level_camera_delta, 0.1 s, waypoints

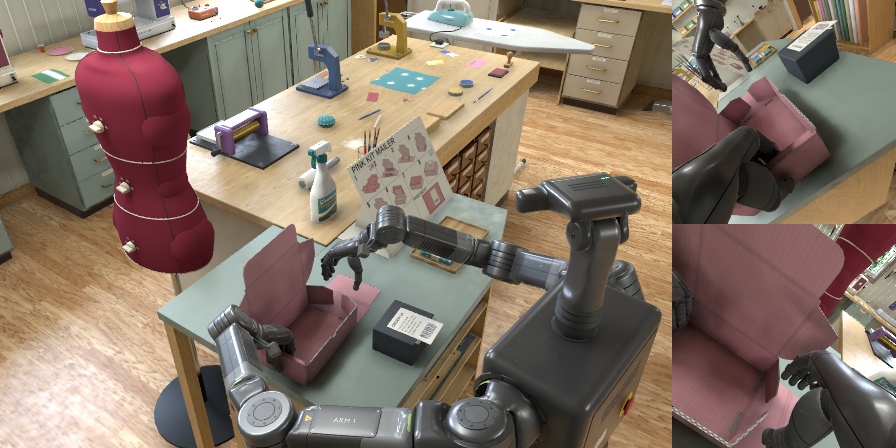R -7 971 1124, -9 99 -8, -88 -5 47, 66, tips 15 6 124, 21 87 125, 4 87 126, -13 88 122, -27 90 109. L -148 1048 914, 6 100 -5, -62 0 -79, 3, tips 14 -39 123, 19 -58 125, 4 -57 124, -12 -55 120, -28 -55 109. Base. Camera 1920, -1 58 82, 100 2 0

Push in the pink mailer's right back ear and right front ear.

R499543522495507495500t500500500i500500500m500500500r500500500l500500500 L499501500500500499497t503468484i501517493m500508496r501505498l500500500 B500500500
